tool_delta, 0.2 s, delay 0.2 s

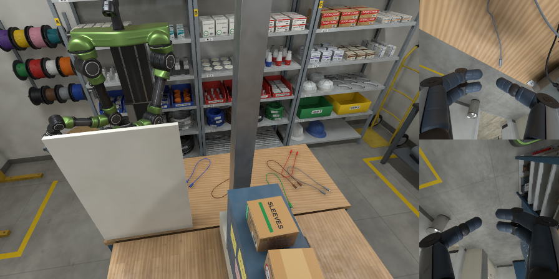R -1003 960 1075, -1 97 -22, 100 0 -3, 21, tips 0 -20 130, 12 18 130, -12 18 130. L -556 942 886, -11 99 -5, 54 2 -84, 21, tips 0 20 129, 12 -19 131, -12 -19 131. Base. Camera 1113, -2 63 78, 100 3 0

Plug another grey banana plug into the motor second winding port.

R500498501500500500501t500500499i500500500m500501500 L486524554498500493499t500500500i500500500m500499500 B500500500
